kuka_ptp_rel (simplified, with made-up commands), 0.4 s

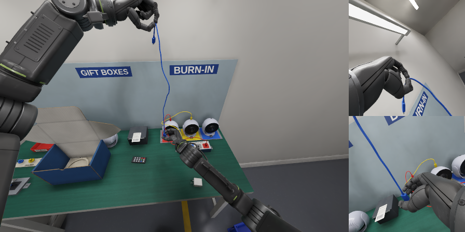R joints 20 19 -41 111 -6 -47 110, 556 8 999, 45 81 -38, 88 -48 2, 24, tips 13 21 104, 20 57 105, 5 58 105, -9 34 56, -18 33 50. L joints 102 29 -60 69 128 -45 -27, 593 11 1456, 23 -76 -61, -27 55 -79, 0, tips 15 -33 91, 17 -44 92, 5 -38 55, -8 -35 48, -18 -35 44. Torso joints 779. Base. Camera 140 -6 1461, 78 -6 -63, -8 -100 0

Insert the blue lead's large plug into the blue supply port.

R: PTP_REL {A1 0.14, A2 -0.70, A3 0.18, A4 0.23, A5 -1.05, A6 -1.96, A7 -0.10}
R: GRIP(23.8)
